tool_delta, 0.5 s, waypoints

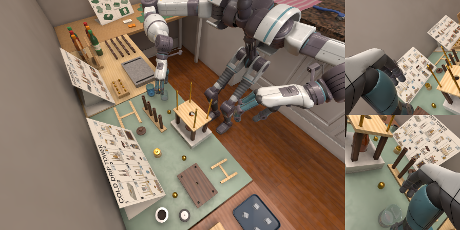R -86 738 742, -1 100 0, -32 0 -95, 77, tips 22 9 153, 33 107 155, 9 107 154. L 241 467 319, -34 94 0, 94 34 1, 56, tips 22 -20 153, 30 -95 155, 6 -96 155. Base. Camera 861, -3 82 58, 100 4 0

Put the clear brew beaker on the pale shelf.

R500500562500500500501t500500500i500500500m500500500 L500500500500500500499t500500500i500500500 B500500500
